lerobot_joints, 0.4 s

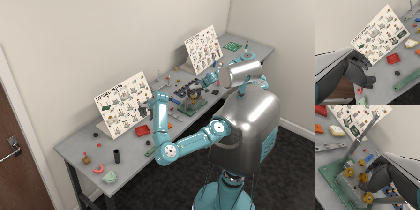R joints 103 55 -108 125 47 -58 69, 487 -185 88, 3 1 -100, 96 27 3, 22, tips 15 21 124, 15 73 126, 7 44 64. L joints 122 80 -82 124 86 -87 43, 433 347 298, 0 0 -100, -100 1 0, 30, tips 15 -24 125, 24 -69 126, 6 -69 125. Torso joints 289. Base. Camera -398 1207 1388, 51 -57 -64, -75 -66 0
{"right_j1.pos": 103.1, "right_j2.pos": 55.4, "right_j3.pos": -108.2, "right_j4.pos": 125.1, "right_j5.pos": 46.9, "right_j6.pos": -57.8, "right_j7.pos": 69.5, "right_grip.pos": 23, "right_thumb_x.pos": 14.8, "right_thumb_y.pos": 21.5, "right_thumb_z.pos": 124.3, "right_index_x.pos": 15.0, "right_index_y.pos": 72.8, "right_index_z.pos": 125.8, "right_middle_x.pos": 6.6, "right_middle_y.pos": 44.3, "right_middle_z.pos": 63.6, "left_j1.pos": 122.2, "left_j2.pos": 80.2, "left_j3.pos": -82.3, "left_j4.pos": 123.5, "left_j5.pos": 85.6, "left_j6.pos": -86.9, "left_j7.pos": 42.9, "left_grip.pos": 31, "left_thumb_x.pos": 15.1, "left_thumb_y.pos": -24.0, "left_thumb_z.pos": 124.8, "left_index_x.pos": 24.1, "left_index_y.pos": -69.0, "left_index_z.pos": 125.7, "left_middle_x.pos": 6.5, "left_middle_y.pos": -69.4, "left_middle_z.pos": 125.2, "t1.pos": 288.6, "forward.pos": 0.0, "left.pos": 0.0, "turn_left.pos": 0.0}

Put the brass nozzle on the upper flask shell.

{"right_j1.pos": 103.5, "right_j2.pos": 55.4, "right_j3.pos": -108.0, "right_j4.pos": 125.3, "right_j5.pos": 47.5, "right_j6.pos": -58.0, "right_j7.pos": 69.3, "right_grip.pos": 28, "right_thumb_x.pos": 14.8, "right_thumb_y.pos": 16.5, "right_thumb_z.pos": 124.3, "right_index_x.pos": 15.0, "right_index_y.pos": 74.4, "right_index_z.pos": 125.8, "right_middle_x.pos": 6.6, "right_middle_y.pos": 43.0, "right_middle_z.pos": 74.0, "left_j1.pos": 121.9, "left_j2.pos": 80.5, "left_j3.pos": -82.4, "left_j4.pos": 123.4, "left_j5.pos": 85.4, "left_j6.pos": -86.5, "left_j7.pos": 42.5, "left_grip.pos": 36, "left_thumb_x.pos": 15.1, "left_thumb_y.pos": -21.0, "left_thumb_z.pos": 124.8, "left_index_x.pos": 24.1, "left_index_y.pos": -73.0, "left_index_z.pos": 125.7, "left_middle_x.pos": 6.5, "left_middle_y.pos": -73.3, "left_middle_z.pos": 125.2, "t1.pos": 288.6, "forward.pos": 0.0, "left.pos": -0.2, "turn_left.pos": 0.0}
